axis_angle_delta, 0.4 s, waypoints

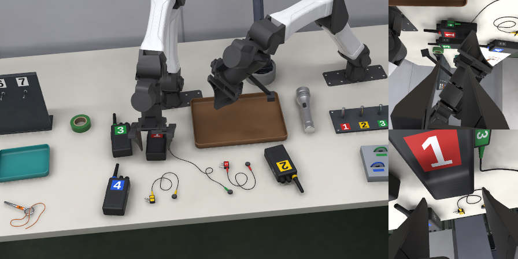R 288 -374 45, 47 -8 -88, 17 99 0, 75. L 277 -183 175, -18 -70 -70, 95 -30 6, 34. Camera 1565 -390 1406, -70 7 -72, 15 99 -5

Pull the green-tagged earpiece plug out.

right position: -0.4 0.0 -2.1; rotation: -0.86 -0.42 -0.30 0.4
left position: 0.0 0.0 0.0
